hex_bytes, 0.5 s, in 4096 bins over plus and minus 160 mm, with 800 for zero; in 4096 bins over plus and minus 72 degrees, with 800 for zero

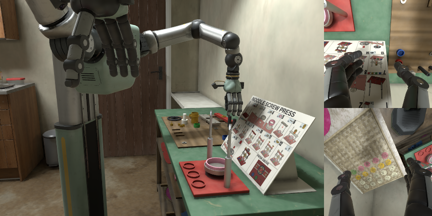R -97 29 401, 0 100 0, 33 0 94, 126, tips 0 -75 145, 23 74 147, 0 74 147, -23 74 147. L 320 264 1108, -1 100 0, -4 0 100, 75, tips 0 48 145, 23 -45 147, 0 -44 147, -23 -46 147. Base. Camera 469, 0 22 98, 100 1 0

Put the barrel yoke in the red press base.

8038087FB8008008000008008008008008008008008008008008008006D1E8D91680280346D64E8008008008007E68008007F38008007E6800800800800
